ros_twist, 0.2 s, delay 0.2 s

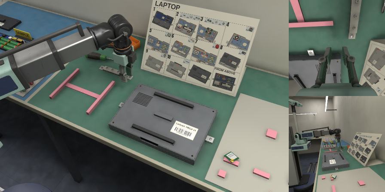R 599 -374 64, 0 0 -100, 100 -2 0, 30. Base. Camera -59 -847 820, 58 35 -74, 46 -88 -6

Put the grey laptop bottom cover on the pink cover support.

twist: {linear: {x: -0.117, y: -0.240, z: 0.004}, angular: {x: 0.00, y: 0.00, z: 0.00}}
gripper: {position: 0.030}
cmd_vel: {linear: {x: 0.000, y: 0.000}, angular: {z: 0.00}}
